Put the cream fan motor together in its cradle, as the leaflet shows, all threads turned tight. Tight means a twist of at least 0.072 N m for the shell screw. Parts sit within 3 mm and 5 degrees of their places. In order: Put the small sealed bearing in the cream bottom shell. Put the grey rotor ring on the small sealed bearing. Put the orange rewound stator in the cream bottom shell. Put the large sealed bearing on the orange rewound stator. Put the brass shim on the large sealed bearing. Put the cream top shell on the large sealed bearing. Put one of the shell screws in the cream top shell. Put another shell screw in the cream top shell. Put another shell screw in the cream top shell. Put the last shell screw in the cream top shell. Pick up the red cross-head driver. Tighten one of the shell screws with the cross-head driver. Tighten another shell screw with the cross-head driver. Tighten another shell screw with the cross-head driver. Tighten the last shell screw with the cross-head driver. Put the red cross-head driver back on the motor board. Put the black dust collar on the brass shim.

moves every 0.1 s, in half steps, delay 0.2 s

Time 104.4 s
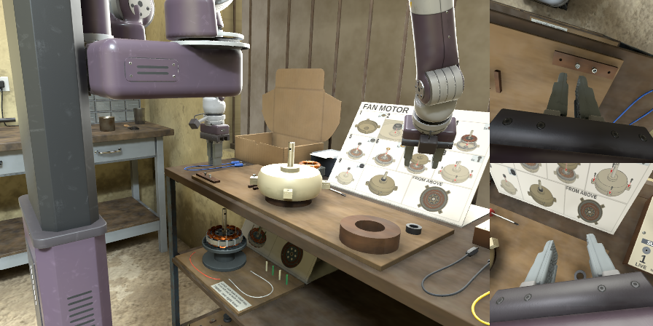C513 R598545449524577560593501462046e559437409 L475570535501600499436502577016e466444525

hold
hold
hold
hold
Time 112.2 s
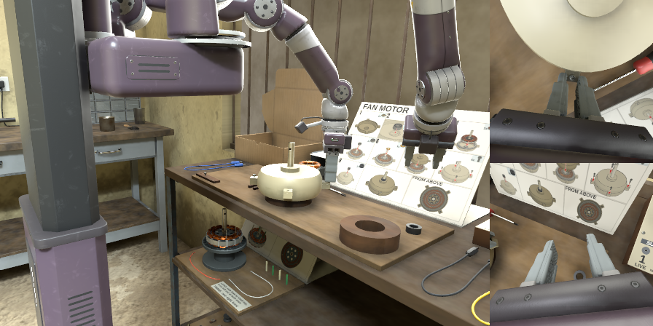C513 R599545449524577560593501462046e559437410 L557567483500600500517500599016e508460480

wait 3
L496498500
hold
hold
L495482503499500498500
L492468510
L485454525500502500500
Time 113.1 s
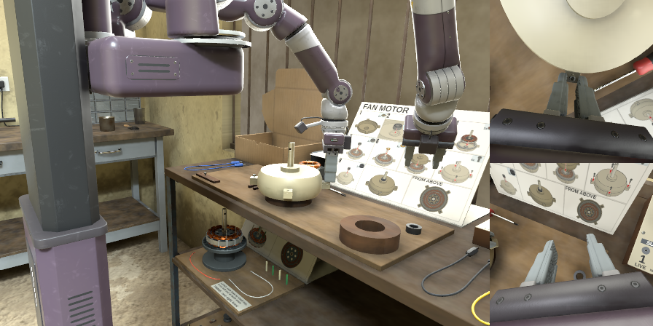C513 R599545449524577560593501462046e559437409 L557567483500600500517500599016e508459480

L478448544500506500500
L466436563500510500500
L452434576500512500500
L438442580500512500500
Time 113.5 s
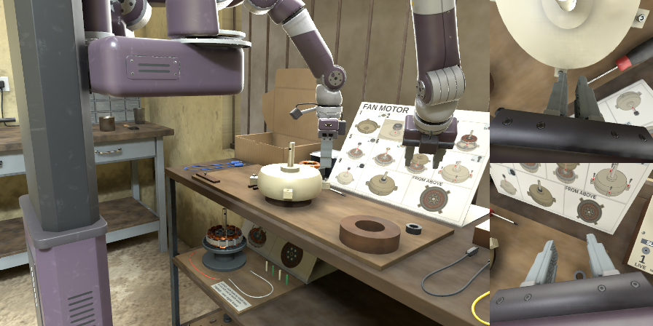C513 R599545449524577560593501462046e559437409 L554557490501600500520500598016e507449483

L421454578501512502500
L409472574501512502500
L403488568501512502500
L398496567501512502500
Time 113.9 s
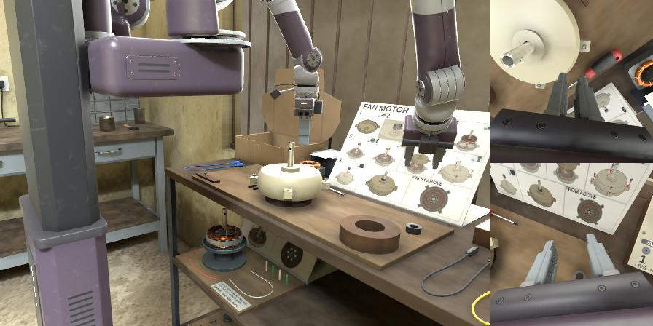C513 R599545449524577560593501462046e559437409 L540546507502600500529500596016e500433494

L396498563501512502500
L396498563501512502500
L396498563501512502500
L396500563499512503500
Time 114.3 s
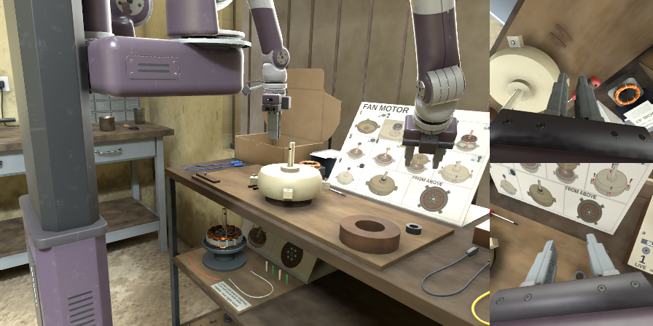C513 R599545449524577560593501462046e559437409 L519545520502600500537500593016e492425505

L396504563501512502500
L396518556501512502500
L397534546501512502500
L403556529501512502500
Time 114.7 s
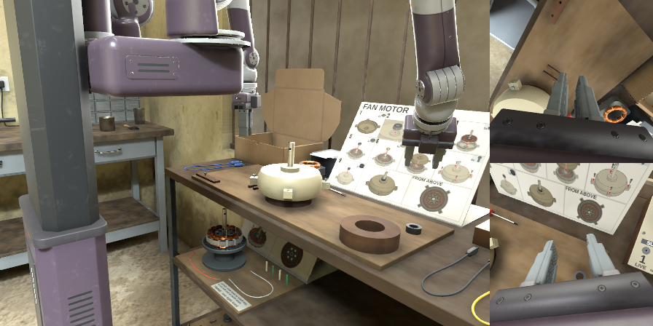C513 R599545449524577560593501462046e559437409 L498545534502600500545500589016e481421517

L412572516501512502500
Re503502501 L423580507501512502500e466574537
Re502502499 L433578498500510500500e458576516
Re502502499 L447564494502508499500e462564502
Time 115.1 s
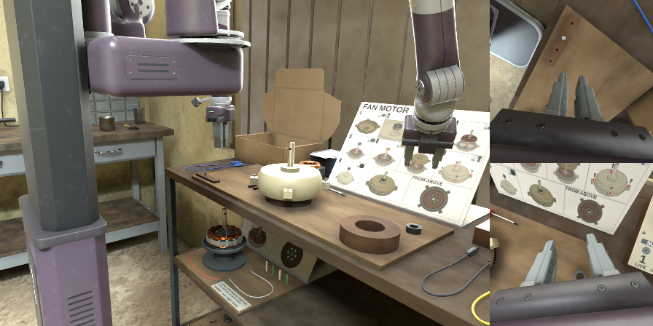C513 R599545449524577560593501462046e559437409 L481556539501600499552500585016e472430529

Re502502503 L464544494502506499500e472546500
L479522496e489520505
Le499508505
hold
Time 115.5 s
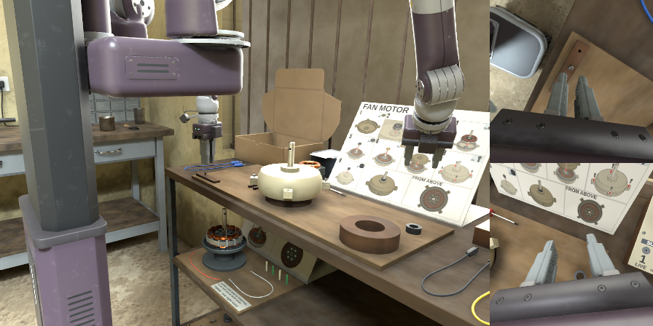C513 R599545449524577560592501462046e559437409 L469570539500600499557501582016e464443530

hold
hold
hold
L499500498
hold
